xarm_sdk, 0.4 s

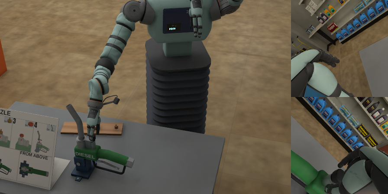R 586 -448 202, 0 1 -100, 90 -43 0, 27, tips 12 13 104, 12 69 105, 5 36 62. L 445 -24 583, 0 0 -100, -100 0 0, 81, tips 13 10 103, 18 -89 104, 3 -90 105. Base. Camera 1943 -379 1262, -83 9 -55, 11 99 -1
right.set_servo_cartesian([586.4, -447.8, 201.6, -179.9, -0.3, 64.5])
right.set_gripper_position(283)
right.move_thumb(12.3, 13.1, 104.4)
right.move_index(11.8, 68.7, 105.2)
right.move_middle(5.3, 36.4, 62.2)
left.set_servo_cartesian([444.7, -23.7, 582.8, 180.0, -0.1, -90.0])
left.set_gripper_position(850)
left.move_thumb(12.7, 10.3, 103.3)
left.move_index(17.8, -89.0, 104.3)
left.move_middle(3.4, -89.5, 105.2)
base.move(0.0, 0.0, 0.0)

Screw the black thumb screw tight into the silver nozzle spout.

right.set_servo_cartesian([586.8, -450.0, 217.0, -180.0, -0.1, 79.9])
right.set_gripper_position(269)
right.move_thumb(12.4, 13.0, 104.4)
right.move_index(12.9, 65.4, 105.3)
right.move_middle(5.3, 36.6, 61.9)
left.set_servo_cartesian([444.2, -23.5, 583.0, 180.0, -0.1, -90.0])
